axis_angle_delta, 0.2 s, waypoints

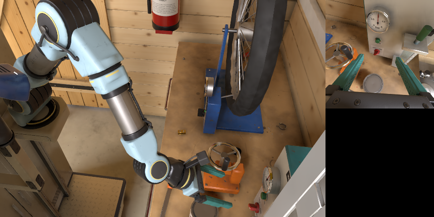R -33 -756 1008, 16 -78 -61, -98 -20 0, 79. Camera -390 -639 1715, 66 9 -74, 13 -99 -1

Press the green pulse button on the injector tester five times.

position: -0.9 1.5 1.5; rotation: 0.91 -0.33 0.26 0.5; gripper: 8.0
